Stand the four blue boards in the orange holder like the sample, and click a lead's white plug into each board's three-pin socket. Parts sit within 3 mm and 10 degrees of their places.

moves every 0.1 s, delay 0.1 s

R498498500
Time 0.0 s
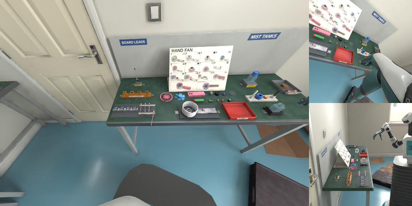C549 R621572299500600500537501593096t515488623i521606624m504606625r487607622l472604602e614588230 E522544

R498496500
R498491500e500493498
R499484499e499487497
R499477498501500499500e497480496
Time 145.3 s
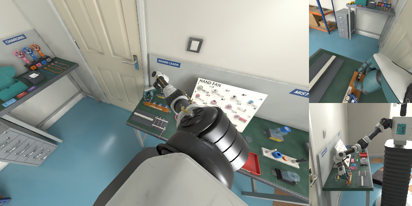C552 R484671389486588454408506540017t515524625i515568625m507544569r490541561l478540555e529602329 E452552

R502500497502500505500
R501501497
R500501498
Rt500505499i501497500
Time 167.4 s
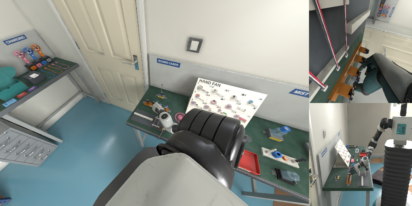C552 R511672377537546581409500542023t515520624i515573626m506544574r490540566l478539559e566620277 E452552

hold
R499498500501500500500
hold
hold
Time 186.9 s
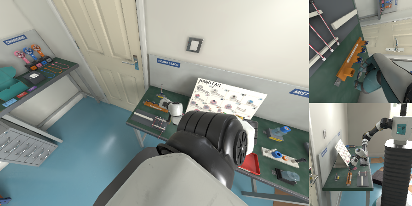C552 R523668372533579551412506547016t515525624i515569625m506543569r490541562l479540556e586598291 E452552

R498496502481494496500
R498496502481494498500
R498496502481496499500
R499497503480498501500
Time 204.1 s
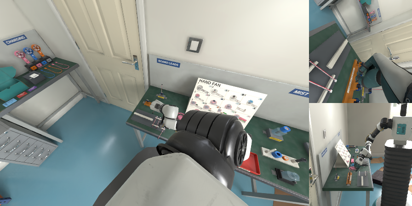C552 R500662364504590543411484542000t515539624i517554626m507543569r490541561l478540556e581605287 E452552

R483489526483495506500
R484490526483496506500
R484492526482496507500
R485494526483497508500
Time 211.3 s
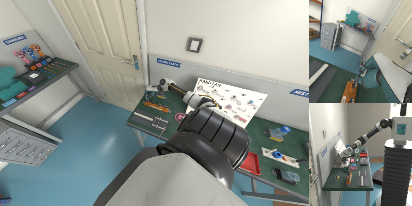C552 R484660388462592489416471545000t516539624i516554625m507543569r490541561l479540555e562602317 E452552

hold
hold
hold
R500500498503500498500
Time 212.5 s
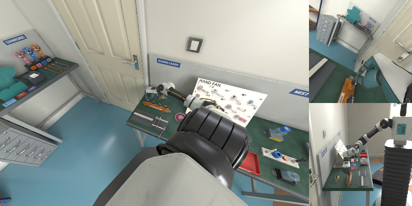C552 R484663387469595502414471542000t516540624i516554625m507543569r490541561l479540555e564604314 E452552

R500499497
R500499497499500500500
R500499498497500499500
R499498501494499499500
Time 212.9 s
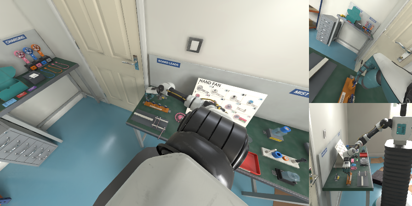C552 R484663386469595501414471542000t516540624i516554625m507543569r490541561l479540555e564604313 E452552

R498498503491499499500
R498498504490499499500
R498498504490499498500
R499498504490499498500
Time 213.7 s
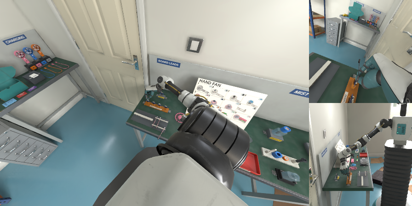C552 R484663389472593478412484545000t516540624i516554625m507543569r490541561l479540555e554604320 E452552

R499499503492500499500
R499499502493500499500
R499499501495500499500
R500499500
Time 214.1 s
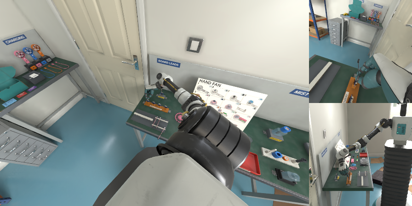C552 R484663390473590466412491547000t516540624i517554626m507543569r490541561l479540555e546604324 E452552

hold
hold
hold
hold
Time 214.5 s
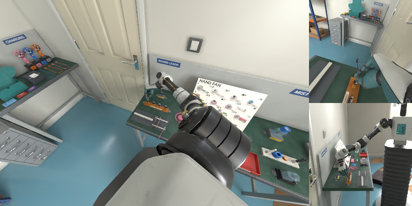C552 R484663390474590465412492547000t516540624i517554626m507543569r490541561l479540555e545604324 E452552

hold
Rt500502500i500498500
Rt499500500i500499500
Rt500498500i500502500
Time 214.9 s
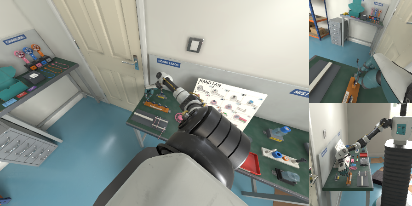C552 R484663390474590465412492547000t516539624i516555626m507543569r490541561l479540555e545604324 E452552

Rt500496500i500504500
Rt500493500i499508499m500500501r500500501l500500501
Rm500500503r500500502l500499502
Rm500500502l500499504
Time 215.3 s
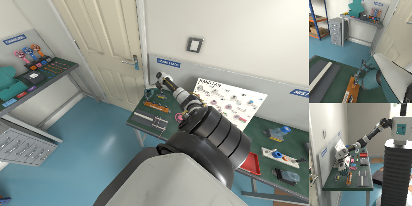C552 R484663390474590465412492547001t516535624i516558626m507543569r490541561l479540555e545604324 E452552

Rm500500502r500500502l500499503
Rm500500502r500500502
Rr500500502l500500501
R500498499499501500500m500500502r500500502
R500498499498505500500
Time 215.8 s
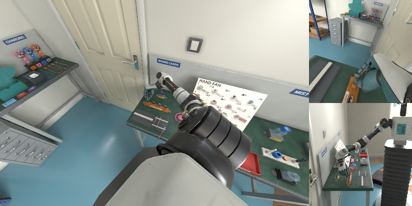C552 R484663390474590465412492547007t515532624i516563625m507543573r490541565l478539559e545604324 E452552

R500499498497510501500
R501499498495514501500
R501499498494517501500
R501499499494518501500
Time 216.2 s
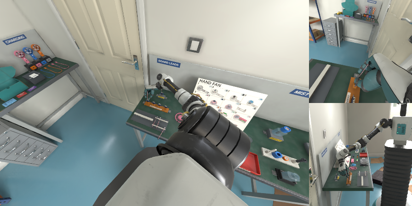C553 R484664390469588465418494557007t515532624i516563625m507543574r490541566l478539559e549605322 E452552

R501501498495518500500
R501500498495518500500
R501500498496519500500
R501500498498519501500
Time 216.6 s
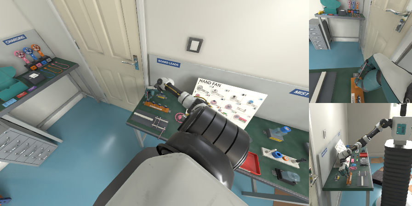C552 R484664390460585467435499576007t515532624i516563625m507543574r490541566l478539559e555606318 E452552

R500500497500519501500
R500500496500519500500
R500500496500519500500
R499500497500519500500
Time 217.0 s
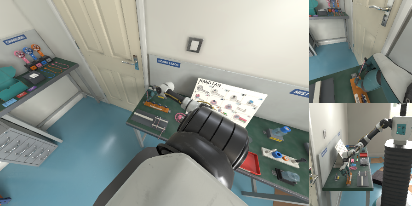C552 R485665390451585479460500592007t515532624i516563625m507543574r490541566l478539559e561609310 E452552

R499500497500519500500
R499500497500520500500
R499500497500520500500
R499501497500519500500
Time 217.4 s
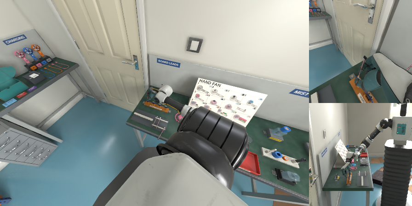C552 R485665390448585491483500599007t515532624i516563625m507543574r490541566l478539559e560613304 E452552

R499501498500519500500
R499500498500519500500
R499500497500519500500
R499500497500519500500
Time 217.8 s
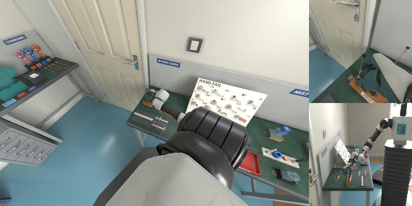C552 R485666390447585505510500600007t515532624i516563625m507543574r490541566l478539559e556619297 E452552

R498500497500519500500
R498500498501519500500
R498500498500518500500
R499500498500514500500
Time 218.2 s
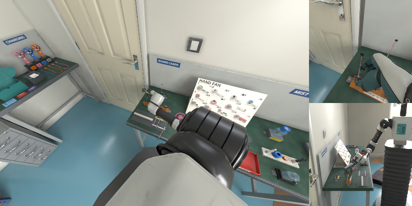C552 R485666389450585519536500593007t515532624i516563625m507543574r490541566l478539559e548624292 E452552

R499500498500509500500
hold
hold
hold
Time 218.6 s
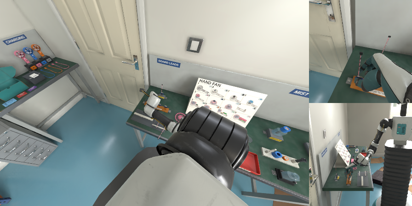C552 R485667389453584526548500587007t515532624i516563625m507543574r490541566l478539559e543627290 E452552

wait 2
R500498501t500504500i500497500
R501499501
R501499501t499504500i500497500
Rt499504500i500496500
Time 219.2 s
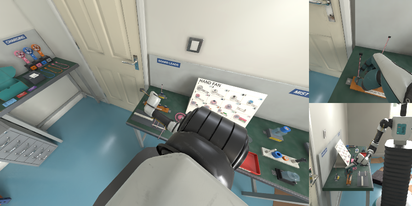C552 R485667390453585526548500588002t516535624i516561625m507543574r490541566l478539559e544626290 E452552

hold
Rt500504500i500496500
Rt500504500i500496500
Rt500504500i500496500
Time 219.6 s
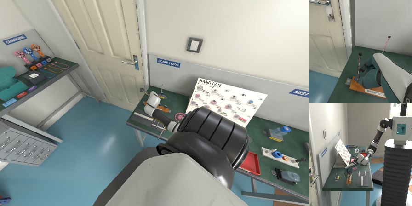C552 R485667390453585526548500588000t515539624i516556625m507543574r490541566l478539559e544626290 E452552

Rt500504500i500496500
Rt500501500i500498500
Rt501504498i501496498m500500498r500500499l500500499
Rm500500497r500500497l501500498
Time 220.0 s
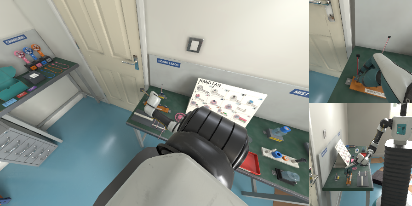C552 R485667390453584526548500588000t515541625i516554626m507543574r490541566l478539559e544626290 E452552

Rt501506498i501495498m500500497l501500497
Rm500500497r500500497
Rt500505499l500501498
Rm500500498r499501498
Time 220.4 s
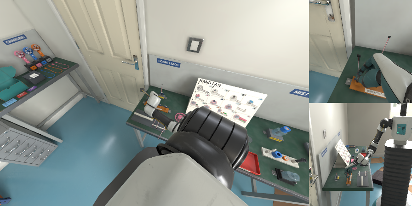C552 R485667390453585526548500588000t515542624i517554625m507543570r491541562l479539556e544626290 E452552

hold
hold
hold
R499499499
R499501499t501506498i501494498m500500499r500500499l500500499
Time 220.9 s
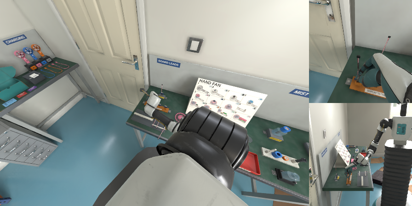C552 R485667390453585526548500588000t515541624i517554625m507543568r490541561l479540555e544626290 E452552

R499502499t501507498
R499502499m500501498
R500502499r500501499
R500503498t500506498l501500499
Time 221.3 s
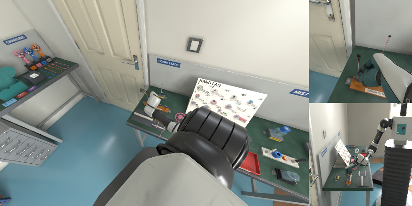C552 R485667390453584526548500588000t515542624i517554625m507544567r490541560l478540554e543627290 E452552

R500504498
hold
R499502499
R499501499
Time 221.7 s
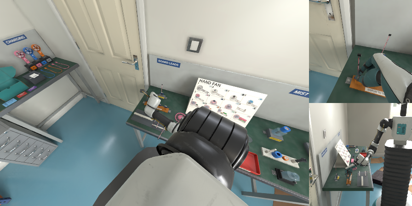C552 R485668389453584526548500588000t515542624i517554625m507545566r490542559l479540554e543627290 E452552

R499500499
R499498500
R499497500
R499496500
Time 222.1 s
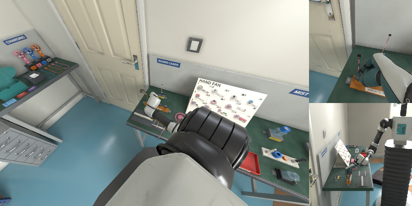C552 R485668390453584526548500588000t515542624i517554625m507545566r490542559l479540554e543627290 E452552

R499495499
R499494499
hold
hold
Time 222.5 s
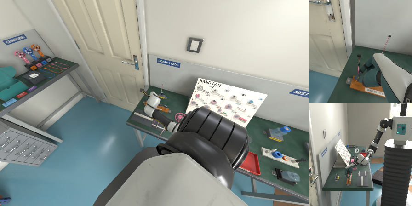C552 R485667389453585526548500588000t515542624i517554625m507545566r490542559l479540554e543627290 E452552

hold
hold
hold
R500499500
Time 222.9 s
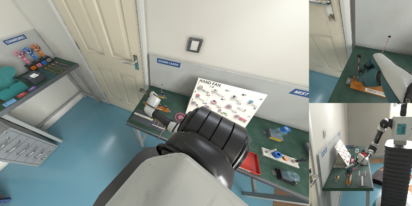C552 R485667389453585526548500588000t515542624i517554625m507545566r490542559l479540554e543627290 E452552

hold
R500500499t501505499i500494499
R499501499m500499501l500500501
R499502499r500499500
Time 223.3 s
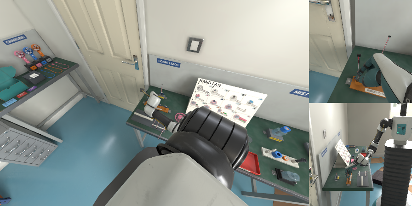C552 R485667389453585526548500588000t515542624i516554626m507544566r490542559l479540554e544627290 E452552

hold
hold
Ri501495498r500500501
hold
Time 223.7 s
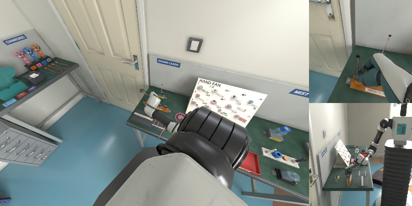C552 R485668389453584526548500588000t515542625i516554626m507544567r490541560l478540554e543627290 E452552

hold
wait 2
Rt500503499i500497499
Rt500499500i500499500
Rt500498500i500502500
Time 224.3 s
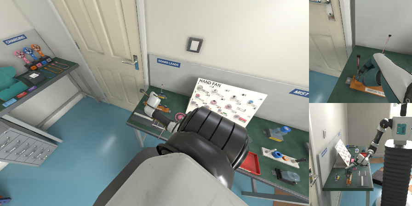C552 R485668389453585526548500588000t515541625i516554626m507544567r490541560l478540555e543627290 E452552

Rt500496500i500504500
Rt500493500i499507500m500500502r500500501l500500501
Ri499504500m500499503r500500502l500499502
Rt500497500m500500505l501499503
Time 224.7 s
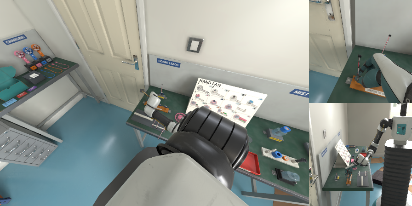C552 R485668389453585526548500588000t515537625i516558626m507544568r490541561l478540555e543627290 E452552

Rm499500504r500500502l501499503
Rr500500502
Rm500500502r500500502l500500502
Rr500500502
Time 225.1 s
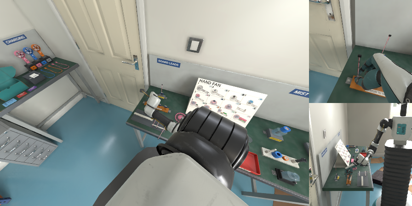C552 R485668389453585526548500588002t515534625i515560626m506543574r490541564l479539559e543627290 E452552

hold
Rr500499501
Rr500499501
R500498499
R500496498500500499500
R502494497498500496500
R505493496497500493500
R507492493497498490500
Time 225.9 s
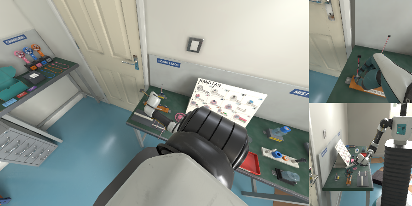C552 R486667389456586524548500588002t515534625i515560626m507543574r490540566l479539560e543627290 E452552

R509493489500495487500
R510493485503491486500
R510494483506489486500
R510494482507488486500
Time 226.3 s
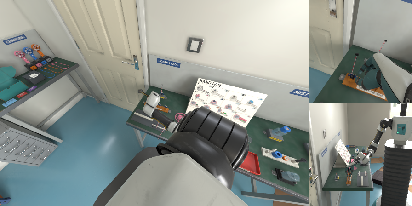C552 R490665384470593522540491591002t515534625i515560626m507543574r490540566l479539560e547627287 E452552

R510494482507487486500
R509495482507487486500
R508496482507487486500
R508497482507488486500
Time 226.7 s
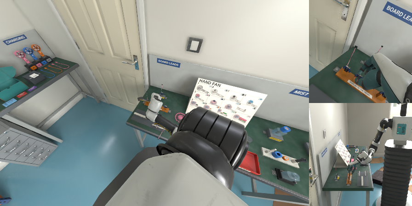C552 R495663377484595527520476595002t515534625i515560626m507543574r490540566l479539560e553626280 E452552

R507497483507488486500
R507499483507488486500
R507500483507487486500
R506501483507488486500
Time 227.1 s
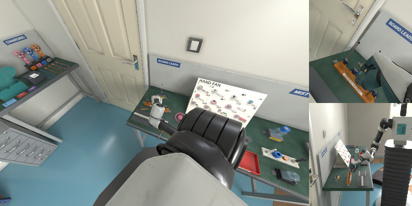C552 R498662372496594534501466594002t515534625i515560626m507543574r490540566l479539560e556626275 E452552

R506501483506488485500
R505501483506488485500
R505502484506488485500
R504503484506488486500
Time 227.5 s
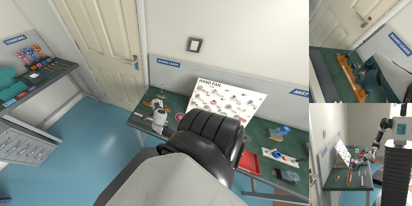C552 R501663365509590542477461589002t515534625i515560626m507543574r490540566l479539560e560624268 E452552

R504505484506487486500
R504505485506487485500
R504505485506488485500
R503506485506488486500
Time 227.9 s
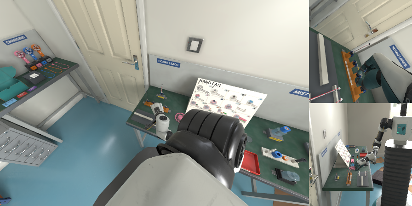C552 R504664359519583552454461580002t515534625i515560626m507543574r490540566l479539560e564622262 E452552

R503507485506488486500
R503508486506488485500
R503508486505488485500
R502509486505487485500
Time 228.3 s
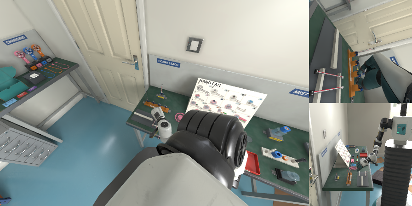C552 R507666356524574563433466566002t515534625i515560626m507543574r490540566l479539560e570619261 E452552

R501509486505487485500
R501510487506487485500
R501510487506488486500
R501511488505488486500
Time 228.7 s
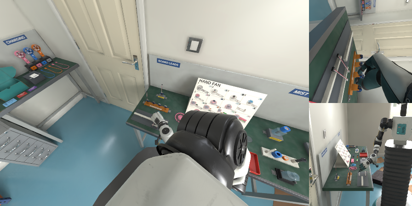C552 R508670351527561574415479549002t515534625i515560626m507543574r490540566l479539560e574616258 E452552

R501511489504489487500
R500510492503492491500
R499508496502496495500
R499505498
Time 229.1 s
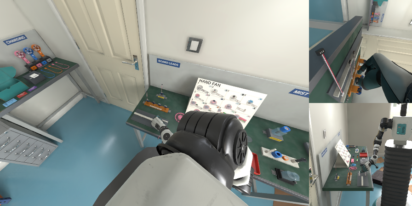C552 R509674347526553581407490536002t515534625i515560626m507543574r490540566l479539560e575615258 E452552

hold
R499500500
hold
hold
hold
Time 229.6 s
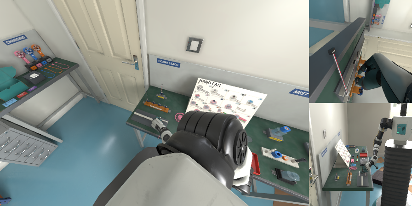C552 R509676347526553581407491536002t515534625i515560626m507543574r490540566l479539560e575615258 E452552

hold
hold
R497499501
hold
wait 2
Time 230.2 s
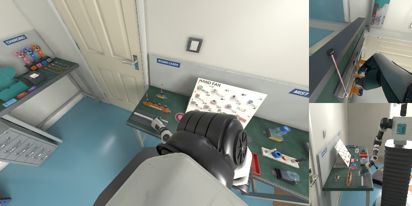C552 R508676347526553581407491536002t515534625i515560626m507543574r490540566l479539560e574615258 E452552

R500500500500499500500
R500502500500498500500
R500504499500497500500
R500504499500497500500
R500504499
